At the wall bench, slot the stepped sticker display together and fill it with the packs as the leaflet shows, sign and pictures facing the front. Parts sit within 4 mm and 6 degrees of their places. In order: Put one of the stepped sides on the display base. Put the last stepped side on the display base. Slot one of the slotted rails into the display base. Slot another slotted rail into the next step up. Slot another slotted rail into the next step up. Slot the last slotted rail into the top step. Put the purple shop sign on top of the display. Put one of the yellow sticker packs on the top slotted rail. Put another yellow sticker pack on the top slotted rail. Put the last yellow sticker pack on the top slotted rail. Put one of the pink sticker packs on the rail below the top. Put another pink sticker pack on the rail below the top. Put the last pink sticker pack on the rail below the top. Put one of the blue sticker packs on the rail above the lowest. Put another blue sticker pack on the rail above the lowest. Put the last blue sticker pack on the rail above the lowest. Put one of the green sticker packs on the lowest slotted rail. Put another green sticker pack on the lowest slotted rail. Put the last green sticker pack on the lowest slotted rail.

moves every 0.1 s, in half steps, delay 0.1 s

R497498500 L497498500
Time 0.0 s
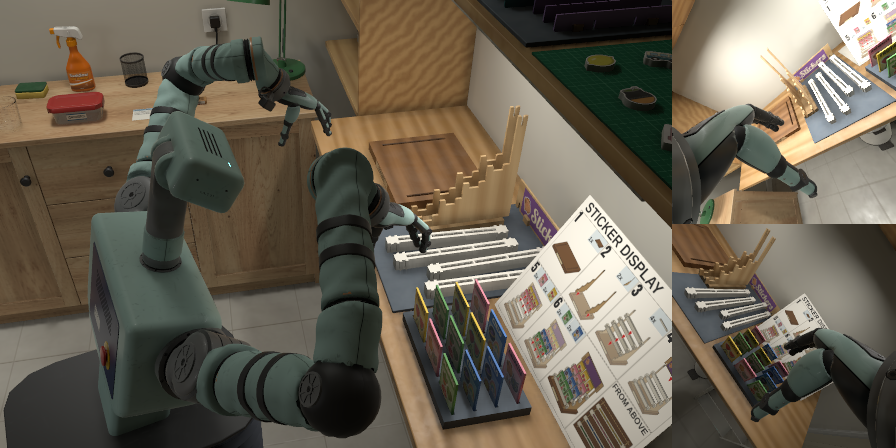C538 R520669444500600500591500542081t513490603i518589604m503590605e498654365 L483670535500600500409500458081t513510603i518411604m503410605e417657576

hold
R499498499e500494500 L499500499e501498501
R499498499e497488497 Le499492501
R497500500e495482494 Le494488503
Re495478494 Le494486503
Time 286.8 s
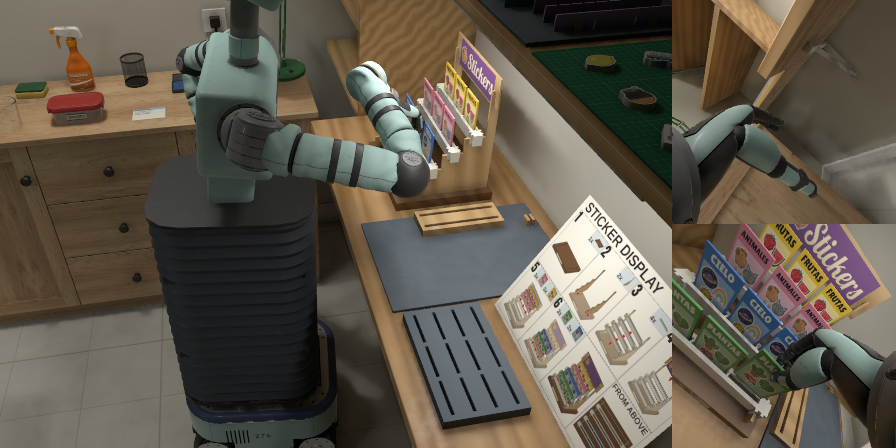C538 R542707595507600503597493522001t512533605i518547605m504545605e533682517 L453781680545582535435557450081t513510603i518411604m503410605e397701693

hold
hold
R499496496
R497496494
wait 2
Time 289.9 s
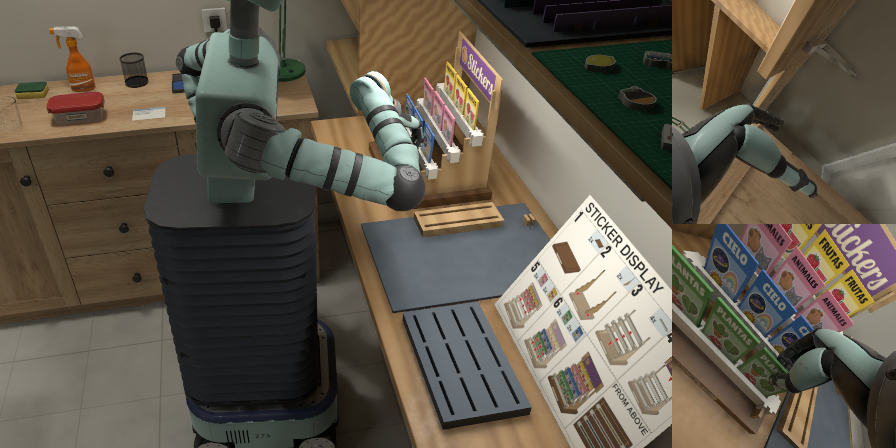C538 R542715594502600501597497526009t512528605i518550605m503550605e531689516 L453781680545582535435557450081t513510603i518411604m503410605e397701693

hold
Ri499500500
hold
hold
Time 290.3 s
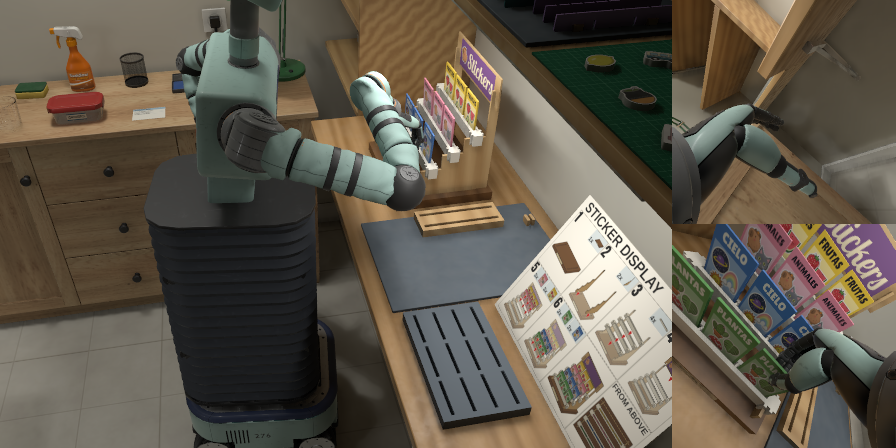C538 R542715594502600501597497526010t512528605i518551605m503550605e531689516 L453781680545582535435557450081t513510603i518411604m503410605e397701693

hold
R499490499
R499480499
R497470497
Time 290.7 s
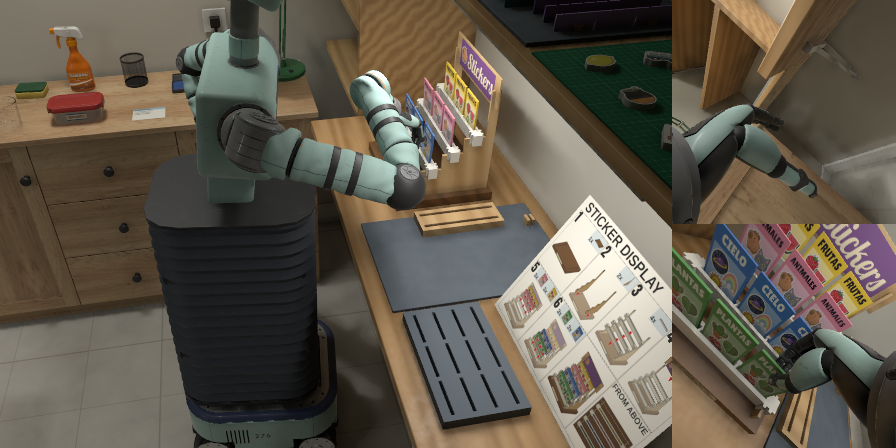C538 R542713594502600501597497526010t512528605i517551605m503550605e532688516 L453781680545582535435557450081t513510603i518411604m503410605e397701693

R497460497
R499454487
R500452470
R505458446e494478452
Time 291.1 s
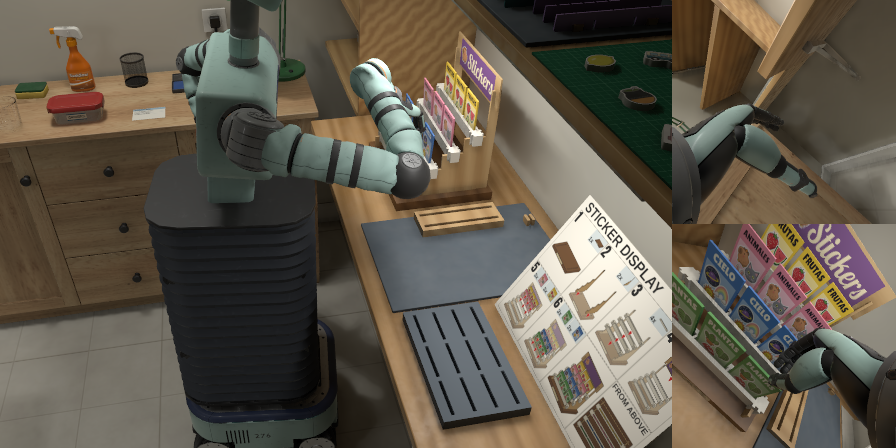C538 R542704591503600501597497526010t512528605i517551605m503551605e533679513 L453781680545582535435557450081t513510603i518411604m503410605e397701693

R511468423e482496427
R513480407e470508411
R514494403e460520409
R515502407e454528414
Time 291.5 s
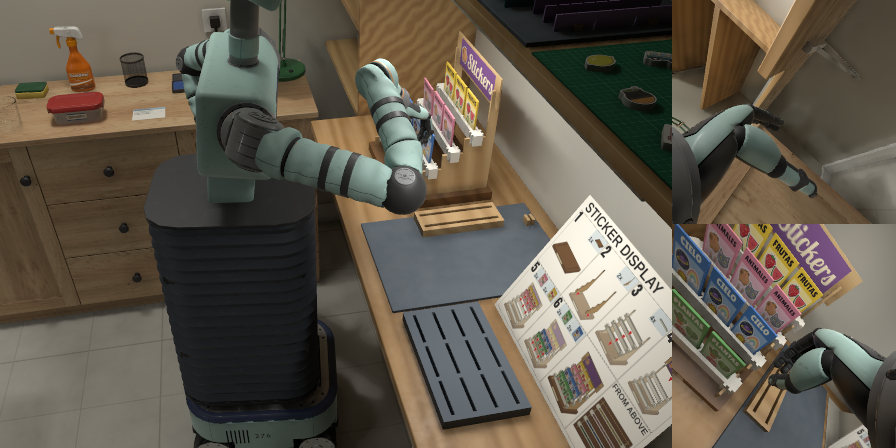C538 R546700573503600502597497526010t512528605i517551605m503551605e527681495 L453781680546582535435557450081t513510603i518411604m503410605e397701693

R515506413e451530423
R512506433
R508506458
R504506478
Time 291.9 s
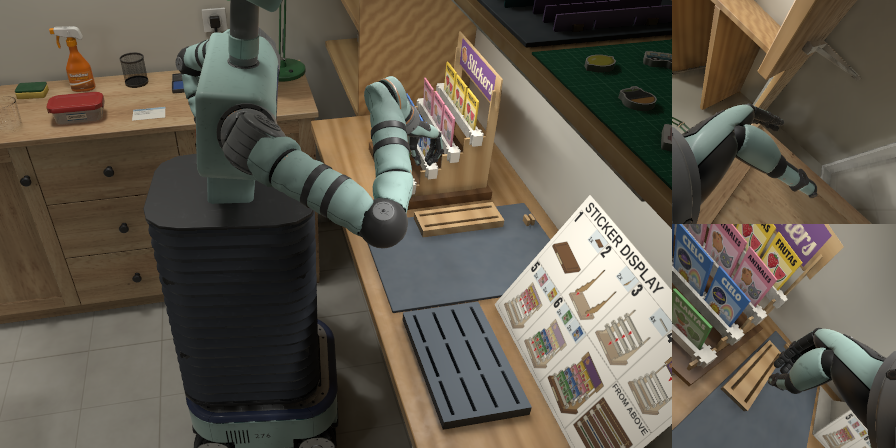C538 R548701558502600502597497526010t512528605i517551605m503551605e518686482 L453781680545582535435557450081t513510603i518411604m503410605e397701693

hold
hold
hold
hold
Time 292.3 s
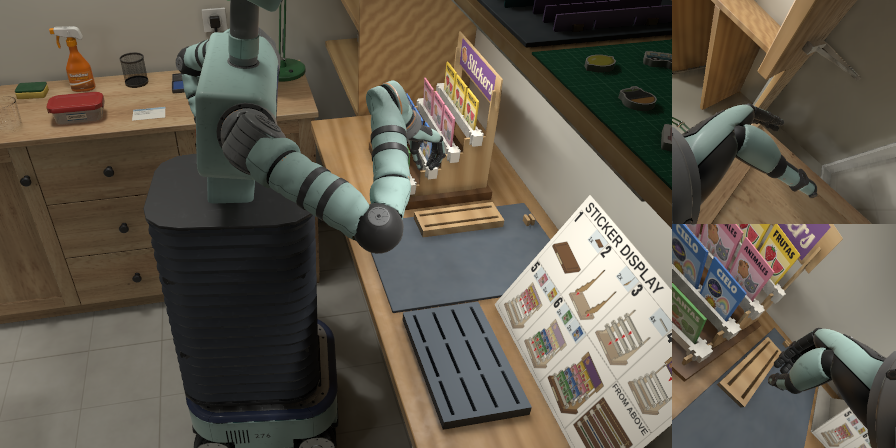C538 R549702557502600501597497526010t512528605i517551605m503551605e517687482 L453781680545582535435557450081t513510603i518411604m503410605e397701693

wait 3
R499498501
hold
R499496501
hold
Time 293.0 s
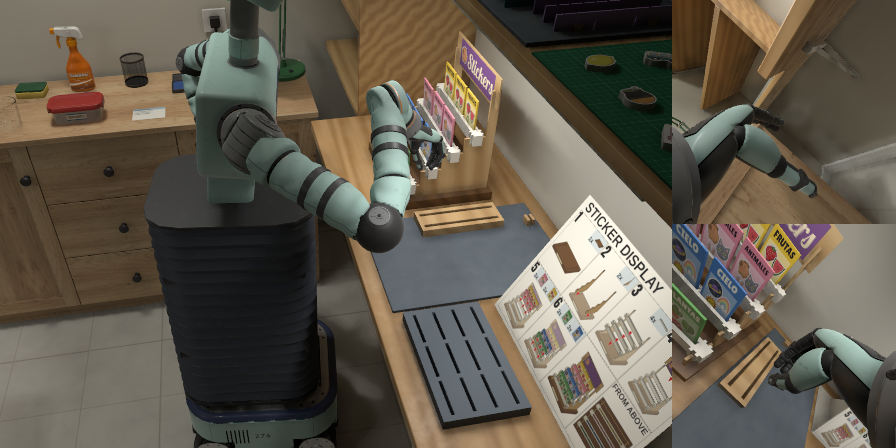C538 R549702557502600501597497526010t512528605i517551605m503551605e517687482 L453781680545582535435557450081t513510603i518411604m503410605e397701693

hold
hold
hold
hold
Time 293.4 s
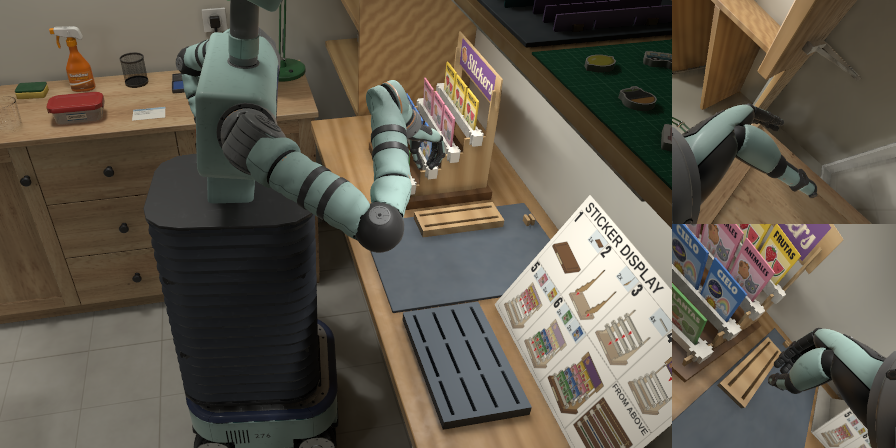C538 R549702558502600501597497526010t512528605i517551605m503551605e518687482 L453781680545582535435557450081t513510603i518411604m503410605e397701693

hold
hold
hold
hold
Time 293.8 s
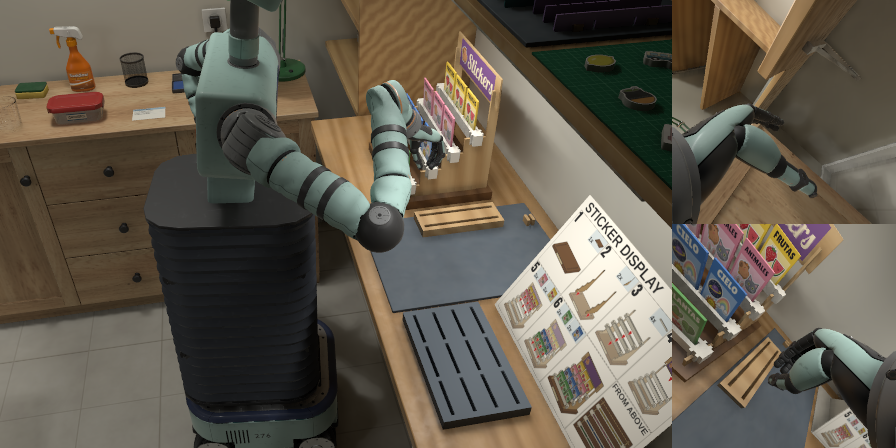C538 R549702558502600501597497526010t512528605i517551605m503551605e518687482 L453781680545582535435557450081t513510603i518411604m503410605e397701693

done
